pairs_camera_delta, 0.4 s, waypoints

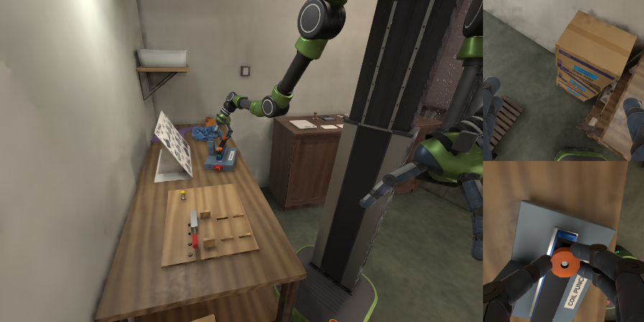R -111 -149 1382, -1 89 46, 95 -13 27, 19, tips 0 -19 144, 12 16 145, -12 19 146. L 277 95 347, -48 88 -5, -69 -34 64, 126, tips 0 75 145, 12 -74 147, -12 -74 147. Base. Camera 618, 2 -89 -45

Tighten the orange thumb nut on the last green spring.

R: position x=+1 y=+0 z=-1 rotation rx=-0.5 ry=+21.5 rz=+11.7 grip=-14 thumb thumb_x=+0 thumb_y=+31 thumb_z=-16 index index_x=+0 index_y=-21 index_z=-10 middle middle_x=+0 middle_y=-26 middle_z=-12 | L: position x=+1 y=-1 z=+1 rotation rx=+0.6 ry=+0.2 rz=-0.1 | base forward=+0 left=+0 turn_left=+0.0
